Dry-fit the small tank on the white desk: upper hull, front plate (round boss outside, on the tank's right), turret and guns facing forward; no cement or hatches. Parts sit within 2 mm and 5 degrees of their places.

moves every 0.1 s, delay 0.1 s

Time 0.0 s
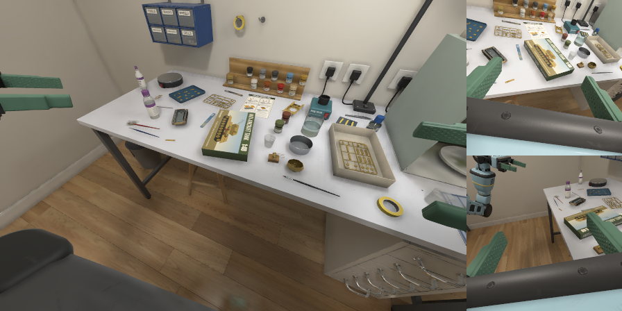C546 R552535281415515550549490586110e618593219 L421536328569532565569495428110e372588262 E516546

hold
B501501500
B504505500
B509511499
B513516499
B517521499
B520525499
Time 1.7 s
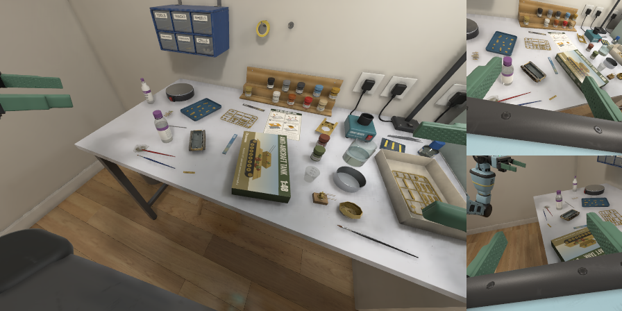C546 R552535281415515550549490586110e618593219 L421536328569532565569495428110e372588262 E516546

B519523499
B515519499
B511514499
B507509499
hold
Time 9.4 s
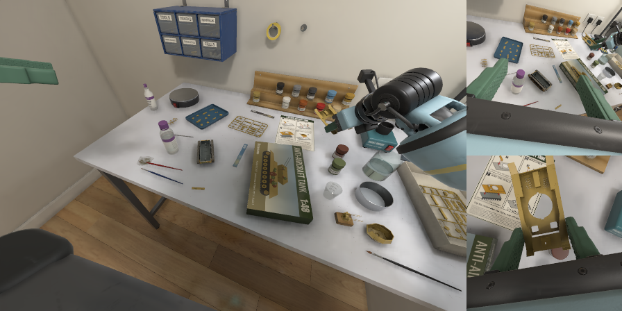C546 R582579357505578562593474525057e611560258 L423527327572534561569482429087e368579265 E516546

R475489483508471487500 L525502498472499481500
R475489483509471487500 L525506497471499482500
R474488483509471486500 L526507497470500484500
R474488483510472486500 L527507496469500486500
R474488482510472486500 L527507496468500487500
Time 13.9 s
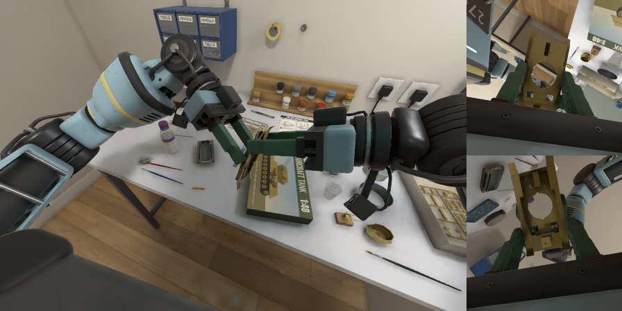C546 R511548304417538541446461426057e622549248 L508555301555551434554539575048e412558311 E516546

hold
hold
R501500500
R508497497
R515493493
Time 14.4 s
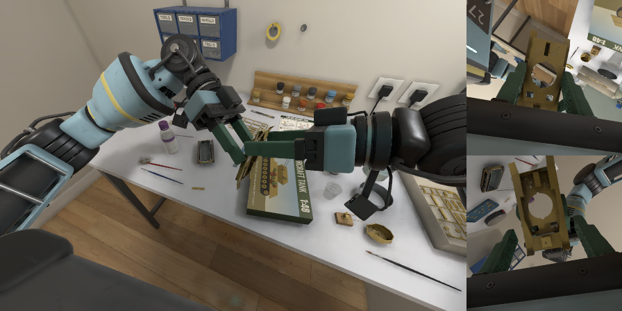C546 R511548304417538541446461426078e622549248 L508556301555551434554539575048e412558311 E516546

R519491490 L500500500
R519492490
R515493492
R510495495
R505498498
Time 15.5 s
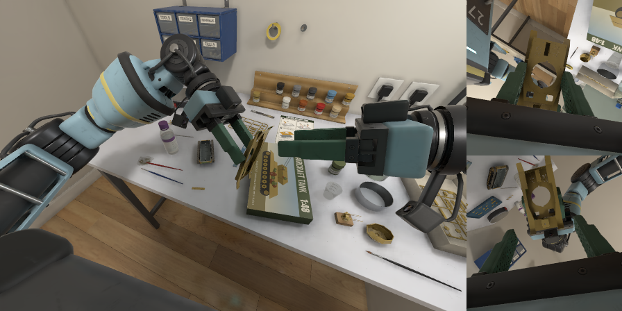C546 R522543298417538541446461426078e629548238 L508556302554552434554538575048e412558311 E516546

R536497491492506501500e516493466 L488518519522507504500
R545504493485512501500 L484522524528509505500
R550511497480517501500 L483525527530510506500
R550516500477519501500 L482524528531511506500
R550518501475520501500 L482524529530512507500
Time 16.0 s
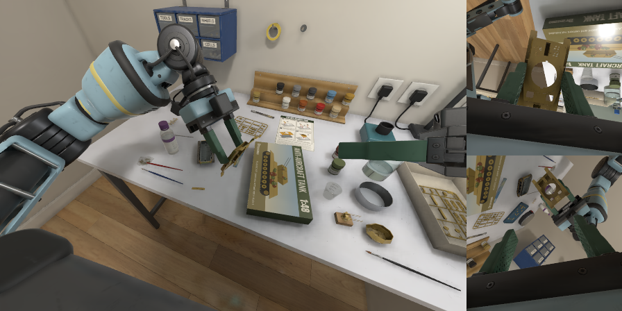C546 R544545295425547547434445450078e636545220 L500568314541581459565506576048e411553312 E516546

R550519500475520501500 L481523529529513509500
R549519499476520501500 L482522528528514511500
R549518499476520501500 L482521529527515512500
R548517499477519501500e501493488 L481521529526516513500
R544516499478517501500 L481521529525516514500
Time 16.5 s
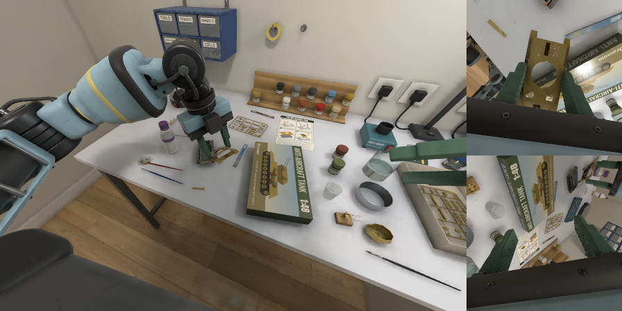C546 R572555295442567545427432507078e639543207 L490580330519598500584484551048e408549311 E516546

R537513498482515500500 L481520529524516515500
R530511499485512500500 L482519528523516516500
R521508499489509500500 L484516525520514515500
R513505499493506500500 L487513521517511513500
R506502500 L491510515513508509500
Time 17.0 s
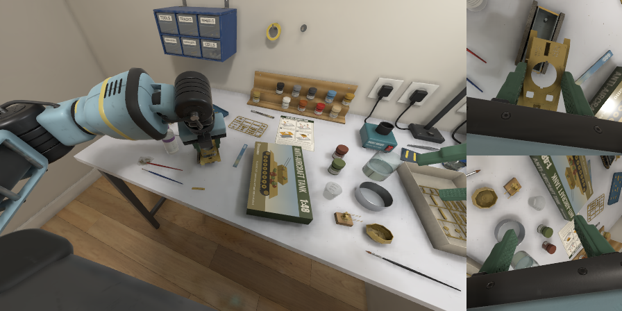C546 R588561294450579537433438542078e639541204 L481590344498592539598494519048e406548310 E516546

L494506509508506506500
R500500500 L497503504504503503500
hold
hold
hold
L497507509
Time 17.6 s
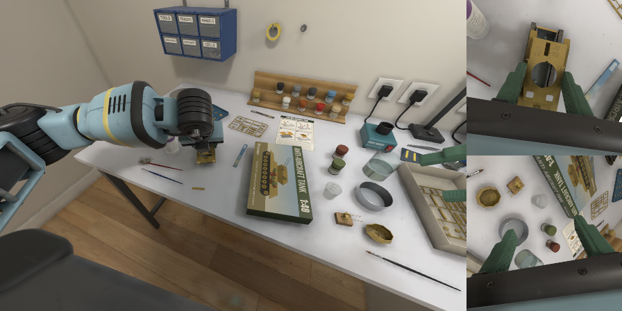C546 R589561294451579536434439543078e639541204 L479593348494587549599500511048e405549310 E516546

L495513517
L495513516500501500500
L497510512
L498508508
L498508505
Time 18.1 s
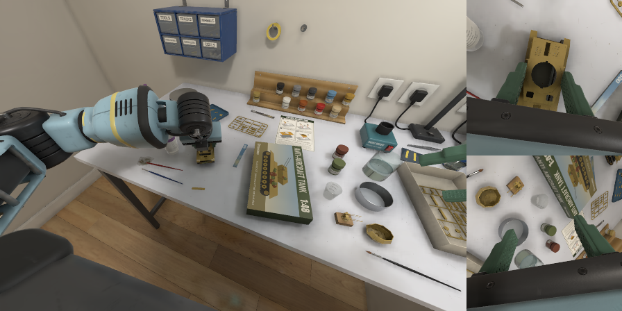C546 R589561294451579536434439543078e639541204 L477598354495587549599500511048e405551309 E516546

L499508503
L500507501
L500504500
L499502500
hold
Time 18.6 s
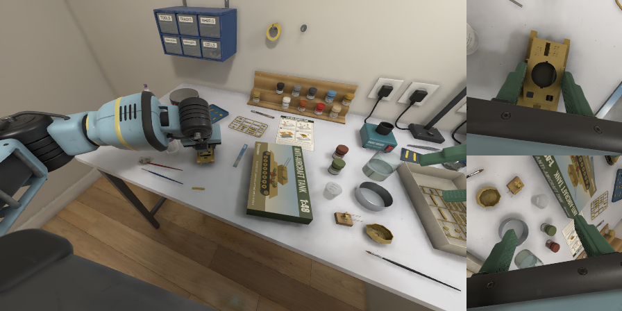C546 R589561294451579536434439543078e639541204 L477601356495587549599500511048e404553309 E516546

L500502500
L501502500
hold
hold
L500502499
hold
hold
L500502499
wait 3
L500502499499500500516
hold
hold
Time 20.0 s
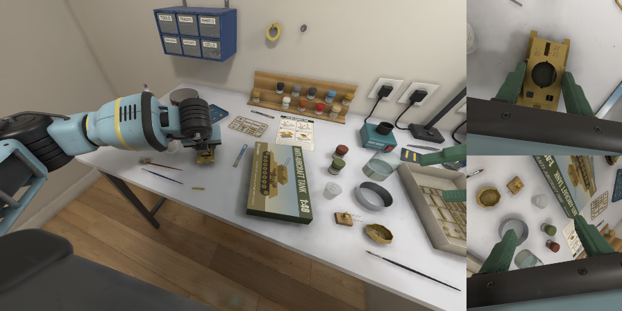C546 R589561294451579536434439543078e639541204 L477601356495587549599500511057e404553309 E516546

hold
L500498499
L500490495
L501480490e498488501
L502472487
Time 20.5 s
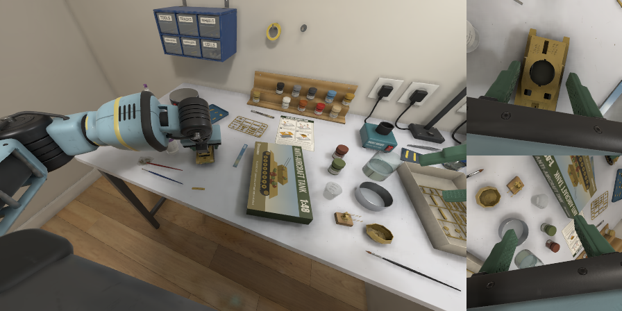C546 R589561294451579536434439543078e639541204 L477600354495587548599500511064e404552309 E516546

L502468486
L501472489
L501480492
L501490496
L500497499
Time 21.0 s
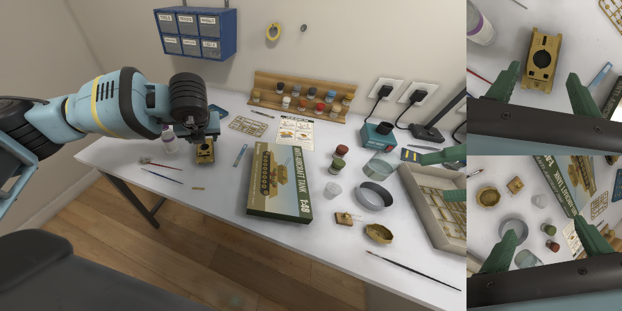C546 R589561294451579536434439543078e639541204 L477586348495587549599500511064e404546310 E516546

hold
hold
L499512505500501500500
L498523509
L497525510
L498521509500501500500
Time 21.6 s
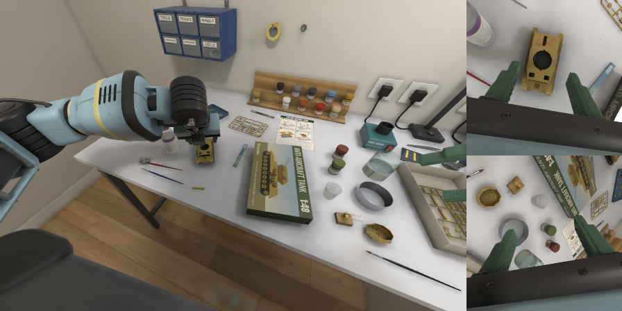C546 R589561294451579536434439543078e639541204 L477590350495587548599500510064e403548309 E516546

L498517508
L499514508
L499513508
L499512506
L500507503e500499500
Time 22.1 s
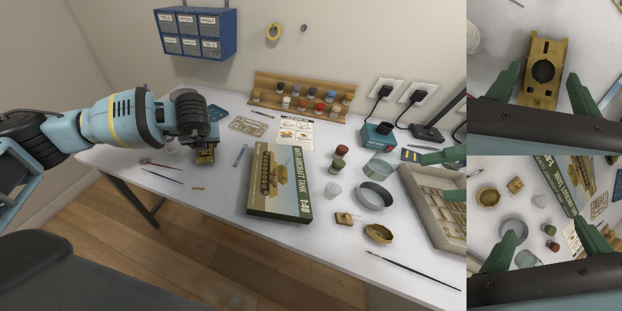C546 R589561294451579536434439543078e639541204 L476599355496587548600500509064e403552309 E516546

L500502501
hold
hold
L500500500500500500460
L500500500500500500460
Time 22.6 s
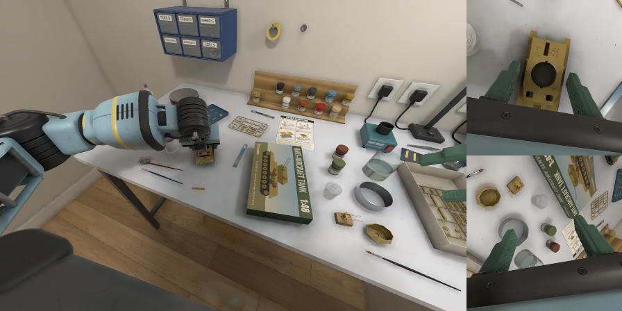C546 R589561294451579536434439543078e639541204 L476601355496587548600500509064e403552309 E516546

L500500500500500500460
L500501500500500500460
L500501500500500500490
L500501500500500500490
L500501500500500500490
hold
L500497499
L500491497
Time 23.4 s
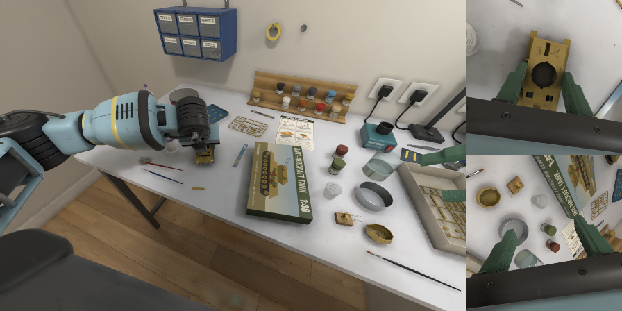C546 R589561294451579536434439543078e639541204 L476601355496587548600499509048e403552309 E516546

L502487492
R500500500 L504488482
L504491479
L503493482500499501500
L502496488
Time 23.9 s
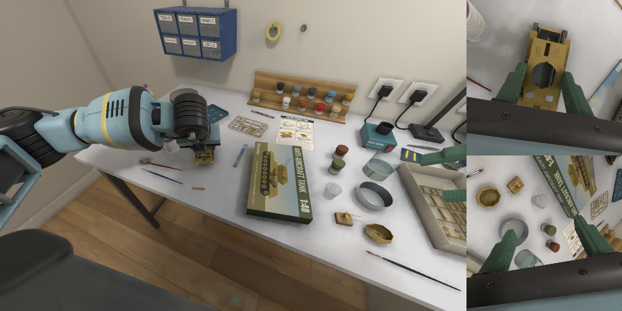C546 R589561294451579536434439543078e639541204 L477595348496587549600500509049e403550309 E516546

L502498495500500500500
L500500499
hold
hold
L499504511
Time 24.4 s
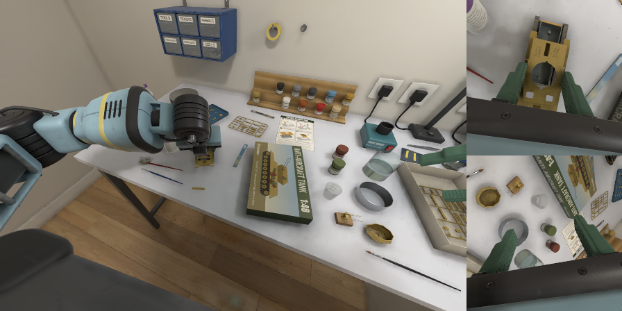C546 R589561294451579536434439543078e639541204 L478595346495587549600500510048e403550309 E516546

L497508521501501501500
L497509520
L498507515
L499506510501500500500
L499507507
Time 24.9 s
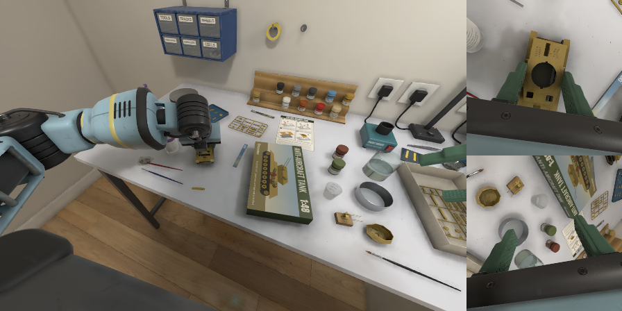C546 R589561294451579536434439543078e639541204 L477598354495587549600501509048e404551309 E516546

L499507504
L499507501
L499504500
hold
L500501501
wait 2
L501501500
